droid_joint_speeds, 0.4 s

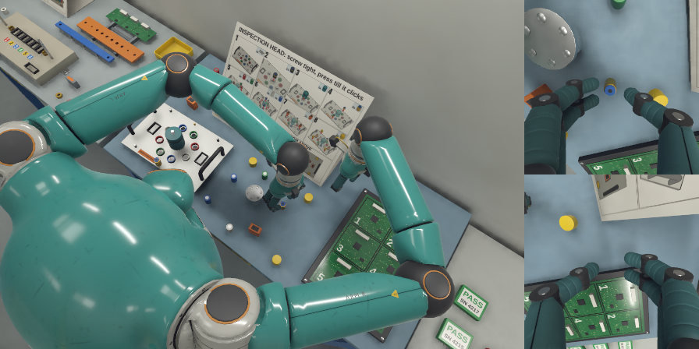R joints 73 64 -59 100 87 -92 59, 470 -254 99, 0 0 -100, 99 -15 0, 30, tips 0 -24 145, 12 23 147, -12 23 147. L joints 101 9 -86 83 -87 77 70, 347 -146 49, 0 0 -100, 92 -39 0, 29, tips 0 24 146, 12 -23 147, -12 -23 147. Torso joints 486. Base. Camera 36 -278 897, 36 24 -90, 59 -81 2

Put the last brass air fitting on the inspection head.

[0.00, 0.00, 0.00, 0.00, 0.00, 0.00, 0.00, 0.77, 0.000, 0.000, 0.000, 0.000, 0.000, 0.000, 0.000, 0.000, 0.000, -0.07, -0.06, -0.06, -0.07, -0.06, -0.07, 0.00, 0.84, 0.000, -0.012, 0.000, 0.000, 0.012, 0.000, 0.000, 0.014, 0.000, 0.000, 0.000, 0.000, 0.000]
